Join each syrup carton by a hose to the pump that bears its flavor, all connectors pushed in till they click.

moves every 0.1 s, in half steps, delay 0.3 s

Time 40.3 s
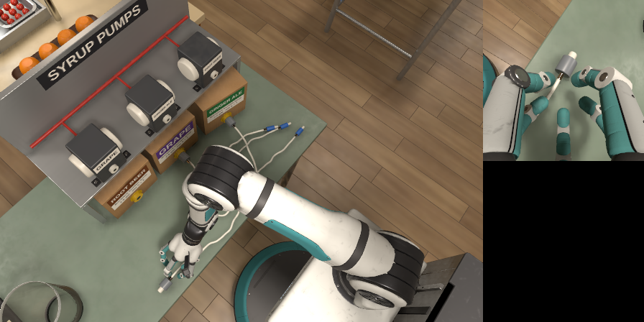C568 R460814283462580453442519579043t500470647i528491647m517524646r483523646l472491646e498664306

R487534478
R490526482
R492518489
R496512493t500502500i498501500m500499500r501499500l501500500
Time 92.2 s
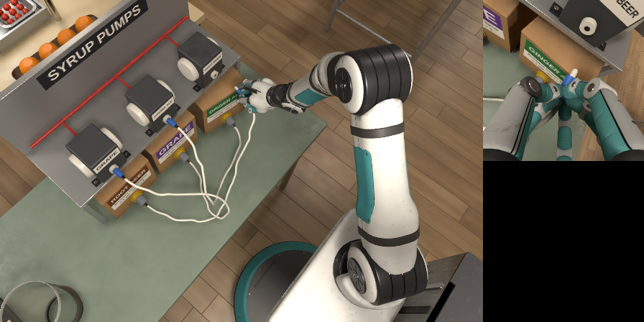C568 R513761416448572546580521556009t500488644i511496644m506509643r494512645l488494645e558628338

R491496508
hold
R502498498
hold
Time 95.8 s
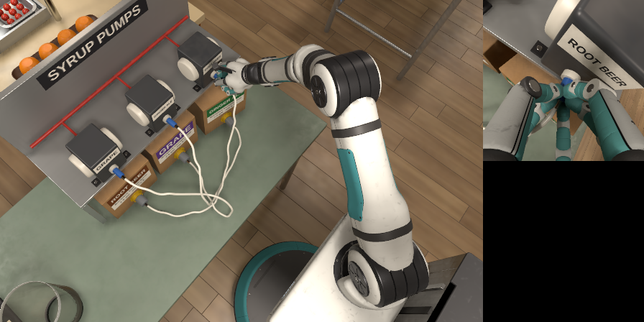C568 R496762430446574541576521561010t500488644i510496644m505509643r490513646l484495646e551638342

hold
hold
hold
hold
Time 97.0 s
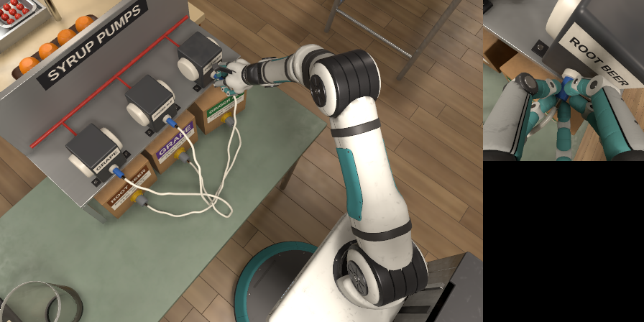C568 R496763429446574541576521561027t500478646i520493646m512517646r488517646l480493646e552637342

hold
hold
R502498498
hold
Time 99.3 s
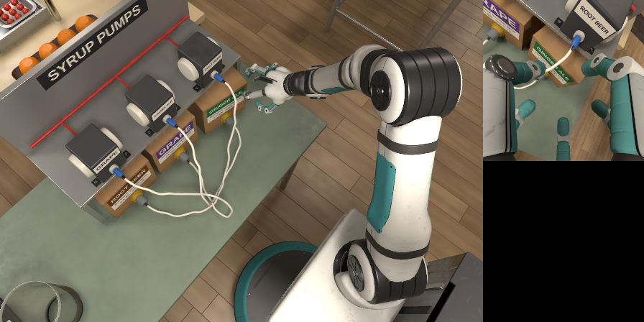C568 R523742408446574541576521561080t500452646i546485646m528539646r472539646l454485646e567613325

hold
hold
hold
hold
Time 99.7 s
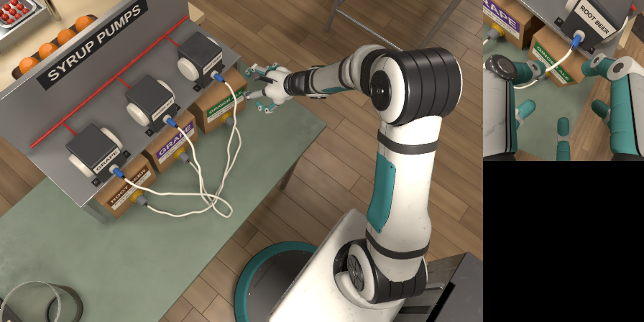C568 R523742409446574541576521561080t500452646i546485646m528539646r472539646l454485646e567613325

hold
hold
hold
hold
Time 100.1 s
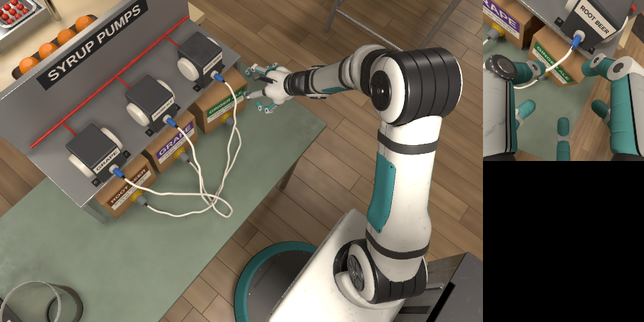C568 R523742409446574541576521561080t500452646i546485646m528539646r472539646l454485646e567613325

done
